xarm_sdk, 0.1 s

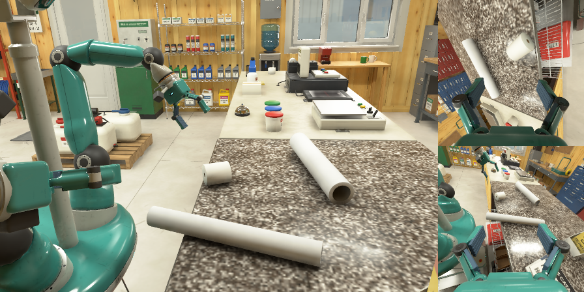R 349 -314 290, 33 89 -31, 94 -27 23, 96. L 390 277 196, 57 -13 -81, -76 29 -58, 96. Camera 584 -705 491, -12 93 -36, 99 11 -3
right.set_servo_cartesian([349.3, -313.9, 290.3, 143.1, -67.3, 108.9])
right.set_gripper_position(850)
left.set_servo_cartesian([390.3, 277.1, 196.1, -144.2, 3.9, -108.2])
left.set_gripper_position(850)

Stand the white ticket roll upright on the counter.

right.set_servo_cartesian([348.9, -313.9, 290.5, 143.0, -67.3, 108.9])
left.set_servo_cartesian([396.0, 266.7, 182.0, -148.2, 7.9, -116.1])
